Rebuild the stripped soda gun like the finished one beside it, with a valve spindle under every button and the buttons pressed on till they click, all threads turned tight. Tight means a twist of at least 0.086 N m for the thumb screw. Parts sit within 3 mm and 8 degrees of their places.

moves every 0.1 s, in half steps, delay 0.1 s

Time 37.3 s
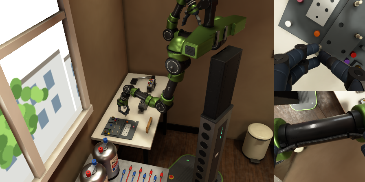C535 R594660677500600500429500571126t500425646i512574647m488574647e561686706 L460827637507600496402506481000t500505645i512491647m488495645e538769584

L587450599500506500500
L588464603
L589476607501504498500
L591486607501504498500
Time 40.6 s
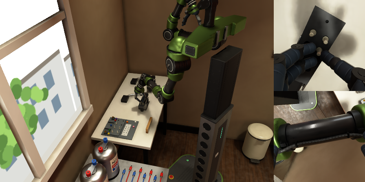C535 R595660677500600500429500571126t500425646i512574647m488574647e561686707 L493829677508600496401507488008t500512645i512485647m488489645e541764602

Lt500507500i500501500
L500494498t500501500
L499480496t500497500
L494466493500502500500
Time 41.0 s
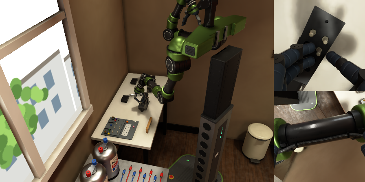C535 R594661677500600500429500571126t500425646i512574647m488574647e561686707 L493829677508600496401507488016t500519645i512485647m488486646e541764602

L480460478500504500500
L461464462500506500500
L437476440500508500500
L418486422500510500500
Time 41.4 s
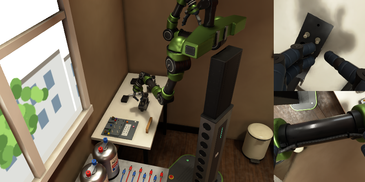C535 R595661677500600500429500571126t500425646i512574647m488574647e561686707 L489823673508600495401507490013t500516645i512486647m488486646e541765600

L404494409500512500500
L399500404500512500500
L397506403500514502500
L399514402499514502500
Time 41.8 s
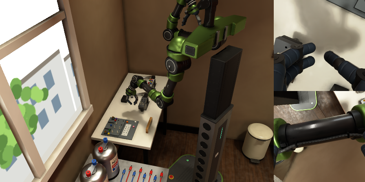C535 R594660677500600500429500571126t500425646i512574647m488574647e561686707 L474823659508600495400508496013t500516645i512486647m488486646e539767593

L399522404499514502500
L401528403499512502500
L402538405500512502500
L404542409500512500500
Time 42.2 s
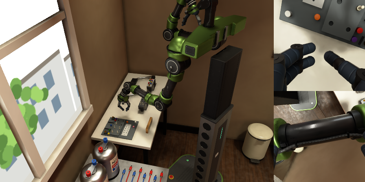C535 R594660677500600500429500571126t500425646i512574647m488574647e561686707 L457827643507600494400507504013t500516645i512486647m488486646e535767588

L410544416500512502500
L421542425500512502500
L444544444
L466542465500506502500
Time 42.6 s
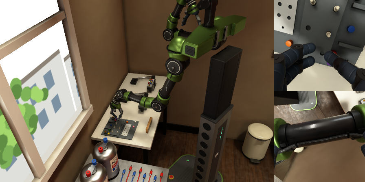C535 R594660677500600500429500571126t500425646i512574647m488574647e561686707 L442834629507600494401507511013t500516645i512486647m488486646e530767585

L485528483
L496514493
hold
hold
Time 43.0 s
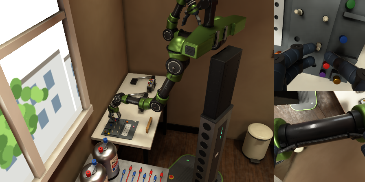C535 R594660677500600500429500571126t500425646i512574647m488574647e561686707 L439839626506600494401507513013t500516645i512486647m488486646e527766585

L502498500500500500500
L502498500
L502504500
L504512501
L504520501
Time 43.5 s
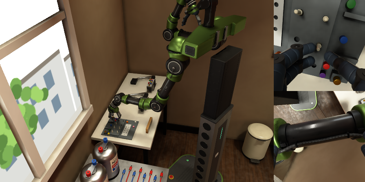C535 R594660677500600500429500571126t500425646i512574647m488574647e561686707 L439839626506600494401507513013t500516645i512486647m488486646e527766585

L502524501
L502520500
hold
hold
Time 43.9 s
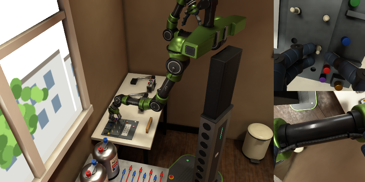C535 R594660677500600500429500571126t500425646i512574647m488574647e561686707 L439843626506600494401507513013t500516645i512486647m488486646e526765585

hold
L502498500t500496500i500506499m500504500
hold
Lt500496500
Lt500496500i500505500m500504500
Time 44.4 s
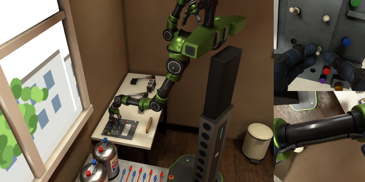C535 R594660677500600500429500571126t500425646i512574647m488574647e561686707 L439844626506600494401507513007t500513645i512489646m488489646e526765585

Lt500496500m500504500
Lt500496500i500504500m500504500
Lt500501500i500500499m500504500
Lt500498499i500503499m500501500
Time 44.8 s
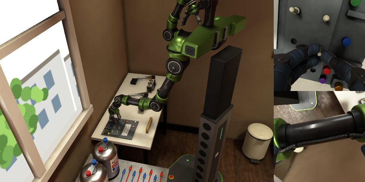C535 R594660677500600500429500571126t500425646i512574647m488574647e561686707 L439844626506600494401507513000t500510645i512493647m488493646e526765585

Lt500495498i500505498m500502499
Lt500494497
L502490500t500494498i500505498m500502499
L502476500i500506498m500502499
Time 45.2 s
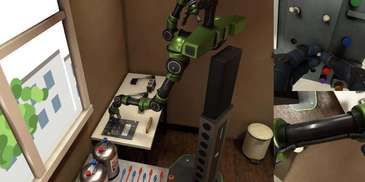C535 R594660677500600500429500571126t500425646i512574647m488574647e561686707 L439844626506600494401507513000t500508645i512493646m488495646e526765585

L510460506500502500500
L525450516500506500500
L545444532500512500500i500507497m500502499
L566440549500516500500
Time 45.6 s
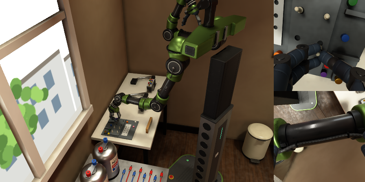C535 R594660677500600500429500571126t500425646i512574647m488574647e561686706 L440838627506600494401507514000t500507645i512493647m488496645e528766585

L582436564500518500500
L593436571500520500500
L597440574500520500500
L600446578500520498500
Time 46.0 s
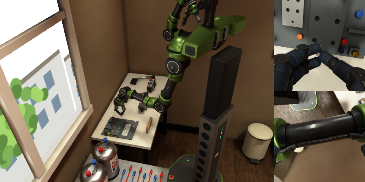C535 R594660677500600500429500571126t500425646i512574647m488574647e561686706 L452829637505600493403506523000t500507645i512493647m488496645e535768584

L603454579500520498500
L605462580500522498500
L608472582500522498500
L608482584502520500500
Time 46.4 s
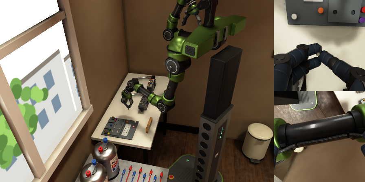C535 R594660677500600500429500571126t500425646i512574647m488574647e561686706 L468821650504600492406506535000t500507645i512493647m488496645e541769584

L608490584502520500500
L608496584502520500500
L603502579500520498500
L590508570500518498500
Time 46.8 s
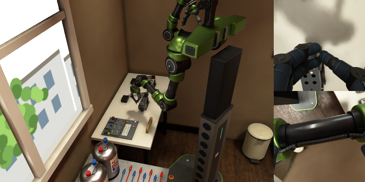C535 R594660677500600500429500571126t500425646i512574647m488574647e561686706 L486818665503600492411506546000t500507645i512493647m488496645e544769587

L569518553500514498500
L546528534502510500500
L525530516
L512522505
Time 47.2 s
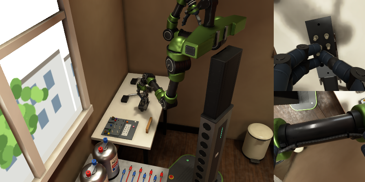C535 R595661677500600500429500571126t500425646i512574647m488574647e561686706 L498821675502600491416507553000t500507645i512493647m488496645e546768591

hold
hold
hold
hold
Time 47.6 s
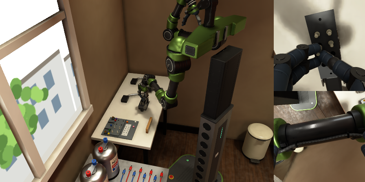C535 R595660677500600500429500571126t500425646i512574647m488574647e561686707 L500824676502600492416507554000t500507645i512493647m488496645e546768591

L499500496
L499500494i500508497
L500502494
L501504496
L501506498
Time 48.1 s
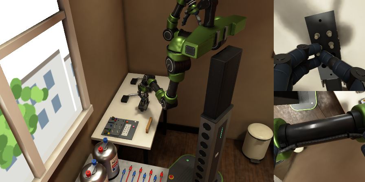C535 R595660677500600500429500571126t500425646i512574647m488574647e561686707 L499824675503600492416507554000t500507645i512494647m488496645e546769590

L501508498
L501508498
L501508498
hold
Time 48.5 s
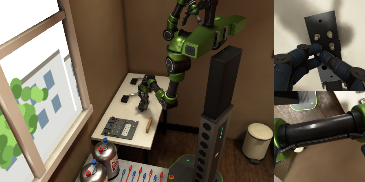C535 R595660677500600500429500571126t500425646i512574647m488574647e561686707 L500826675503600492416507554000t500507645i512494647m488496645e546769590

hold
hold
hold
L500510498
L500518498t500497499i500506498
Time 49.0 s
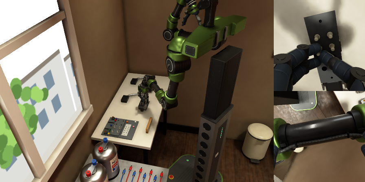C535 R595660677500600500429500571126t500425646i512574647m488574647e561686707 L500826675502600492416507554000t500507645i512494647m488496645e546769590

L500518498t500499500i500502499m500501500
Lt500501500i500499500m500499500
Lt500502500i500498500m500497500
Lt500503500i500497500m500496500
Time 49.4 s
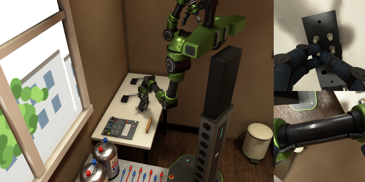C535 R595660677500600500429500571126t500425646i512574647m488574647e561686707 L499829675503600492416507554000t500508645i512492647m488496645e546769590

Lt500504500i500496500m500495500
Lt500506500i500494499m500493501
Lm500494501
Lm500495501
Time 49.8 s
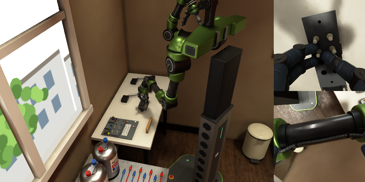C535 R595660677500600500429500571126t500425646i512574647m488574647e561686707 L499829675502600492416507554007t500513645i512488647m488490645e546769590

Li500498500m500497501
L501496498
L501482498
L498468492500498500500m500499500
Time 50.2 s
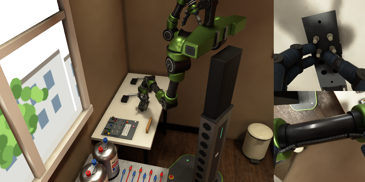C535 R595660677500600500429500571126t500425646i512574647m488574647e561686707 L499829675502600492416507554012t500515645i512486646m488486646e546769590

L484460479500496500500
L469462460500492500500
L448474435500488500500
L431486414500484500500
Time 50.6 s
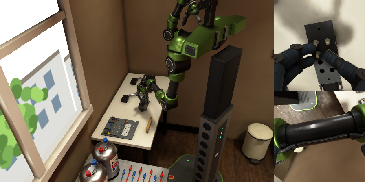C535 R595661677500600500429500571126t500425646i512574647m488574647e561686707 L496823671503600492415506552013t500515645i512486646m488486646e546769589

L419496401500480500500
L414498396500480500500
L415502392500480500500
L413506392498480500500
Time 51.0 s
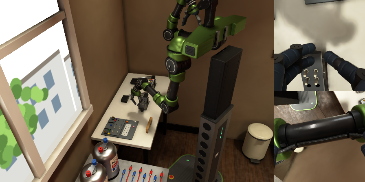C535 R594660677500600500429500571126t500425646i512574647m488574647e561686707 L483822656504600493410507542013t500515645i512486646m488486646e547770582

L415512392498480500500
L415518394498480500500
L415526394499480502500
L416532396500480502500
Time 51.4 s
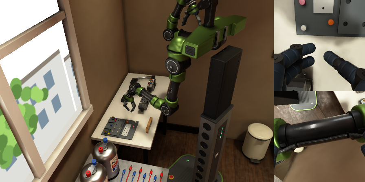C535 R594660677500600500429500571126t500425646i512574647m488574647e561686707 L469825638505600493405507532013t500515645i512486646m488486646e546771578

L416538398500480502500
L418540399500480500500
L424540406498482500500
L434538418499484502500
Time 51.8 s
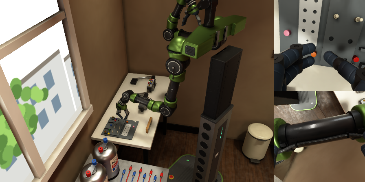C535 R594660677500600500429500571126t500425646i512574647m488574647e561686707 L455831621506600494402508521013t500515645i512485646m488486646e543771576

L454538442499486502500
L472538464
L487526483
L498514490
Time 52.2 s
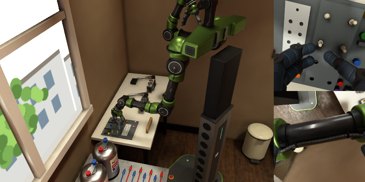C535 R594660677500600500429500571126t500425646i512574647m488574647e561686707 L447838612506600494401507514013t500515645i512485646m488486646e539770576

hold
hold
hold
hold
hold
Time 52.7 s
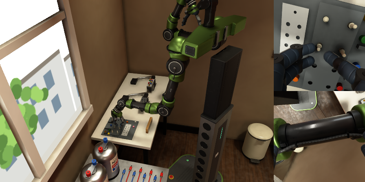C535 R594660677500600500429500571126t500425646i512574647m488574647e561686707 L447839611506600493401507513013t500515645i512485646m488486646e539770576

hold
L502498501
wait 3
L502508500
L502518500
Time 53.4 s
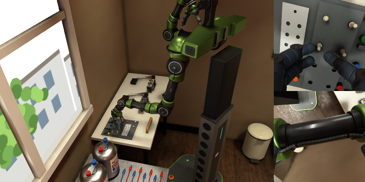C535 R594660677500600500429500571126t500425646i512574647m488574647e561686707 L447839611506600493401507513013t500515645i512485646m488486646e539770576

L502524500
L502522501
L502516500
L502508500
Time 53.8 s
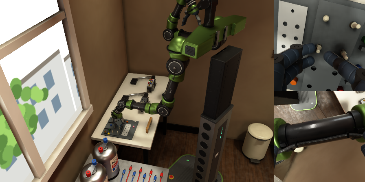C535 R594660677500600500429500571126t500425646i512574647m488574647e561686707 L447842611506600493401507513013t500515645i512485646m488486646e538770576

hold
Lt500497500i500503500m500504500
Lt500496500i500504500
Li500504500m500504500
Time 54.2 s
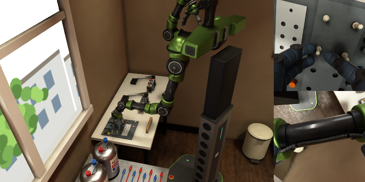C535 R594660677500600500429500571126t500425646i512574647m488574647e561686707 L447844611506600493401507513013t500515645i512486646m488486646e538770577

Lt500496500i500504500m500505500
Lt500496500i500504500
Lt500496500i500504500m500505500
Lt500496500i500504500m500504500
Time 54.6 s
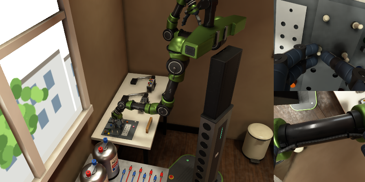C535 R594660677500600500429500571126t500425646i512574647m488574647e561686707 L447844611506600493401507513002t500510645i512491646m488492647e538770577

Lt500499500i500501500m500501500
L502498500t500497498i500503498m500502498
Lt500495497i500505497m500503498
L502496500
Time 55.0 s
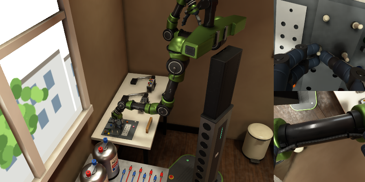C535 R594660677500600500429500571126t500425646i512574647m488574647e561686707 L447843611506600493401507513000t500508645i512491647m488495646e538770577

L502484500t500495498i500506498m500503499
L502470501
L512456514
L524450529
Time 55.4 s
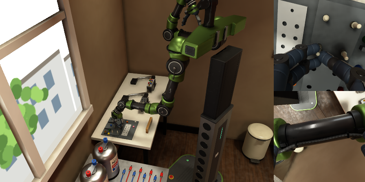C535 R594660677500600500429500571126t500425646i512574647m488574647e561686707 L447842611506600493401507513000t500507644i512492646m488497645e538770576

L540446552
L551444572
L562442587
L568442596
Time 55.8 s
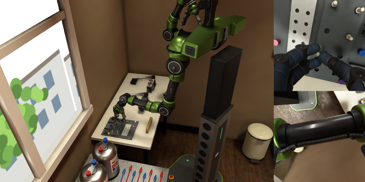C535 R594660677500600500429500571126t500425646i512574647m488574647e561686706 L451834617506600493401507513000t500507644i512492646m488497645e541770577

L571444600
L573448601
L574456603
L576462604
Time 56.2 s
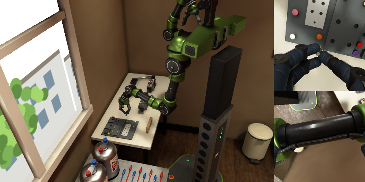C535 R594660677500600500429500571126t500425646i512574647m488574647e561686706 L463824635505600493401506513000t500507644i512492646m488497645e543770580

L577472606
L577480608
L577486608
L579492608
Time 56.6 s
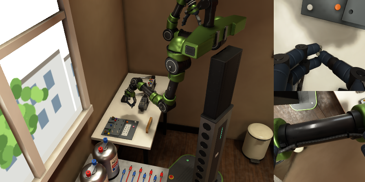C535 R594660677500600500429500571126t500425646i512574647m488574647e561686706 L475819653505600493401506513000t500507644i512492646m488497645e542769586

L577496608
L576498604
L569504594
L557512578
